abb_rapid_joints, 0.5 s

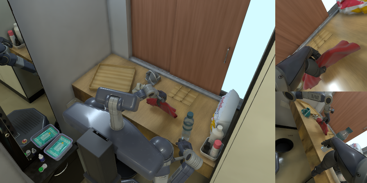R joints -50 -25 92 136 77 -100 -42, 293 -231 932, 15 15 -98, 71 67 21, 96, tips 15 -12 123, 21 105 125, 4 106 125, -13 107 122, -28 104 102. L joints 18 46 -47 86 20 -82 24, 587 88 891, 1 0 -100, -98 18 -1, 19, tips 15 -28 124, 21 -62 125, 4 -62 125, -12 -58 121, -27 -58 109. Torso joints 551. Base. Camera -453 -498 2235, 55 43 -72, 60 -80 -1
T_ROB_R: MoveAbsJ [-50.0,-24.5,92.4,136.2,76.7,-99.9,-41.6], vmax, fine, tool0;
T_ROB_R: g_MoveTo 96.0;
T_ROB_R: Set_thumb [15.0,-12.1,123.0];
T_ROB_R: Set_index [21.0,104.7,124.6];
T_ROB_R: Set_middle [3.6,106.0,125.2];
T_ROB_R: Set_ring [-12.8,106.7,121.5];
T_ROB_R: Set_little [-28.1,104.4,102.2];
T_ROB_L: MoveAbsJ [18.2,45.5,-47.2,86.3,19.7,-81.7,23.6], vmax, fine, tool0;
T_ROB_L: g_MoveTo 18.6;
T_ROB_L: Set_thumb [15.5,-28.3,124.1];
T_ROB_L: Set_index [20.8,-61.6,125.5];
T_ROB_L: Set_middle [4.3,-62.1,124.7];
T_ROB_L: Set_ring [-12.3,-58.3,121.4];
T_ROB_L: Set_little [-27.4,-58.5,109.4];
Set_torso [551.0];
Set_base [0.0,0.0,0.0];

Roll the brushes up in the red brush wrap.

T_ROB_R: MoveAbsJ [-50.0,-24.5,92.4,136.2,76.8,-99.9,-41.6], vmax, fine, tool0;
T_ROB_R: Set_thumb [15.2,-11.9,123.5];
T_ROB_R: Set_index [21.0,105.9,124.4];
T_ROB_R: Set_middle [3.7,106.2,125.2];
T_ROB_R: Set_ring [-12.7,106.3,121.6];
T_ROB_R: Set_little [-28.0,104.6,102.3];
T_ROB_L: MoveAbsJ [18.2,45.5,-47.1,86.4,19.8,-81.8,23.5], vmax, fine, tool0;
T_ROB_L: g_MoveTo 16.8;
T_ROB_L: Set_thumb [15.5,-29.3,123.9];
T_ROB_L: Set_index [20.7,-60.0,124.8];
T_ROB_L: Set_ring [-12.1,-58.7,121.8];
T_ROB_L: Set_little [-27.3,-58.3,109.4];
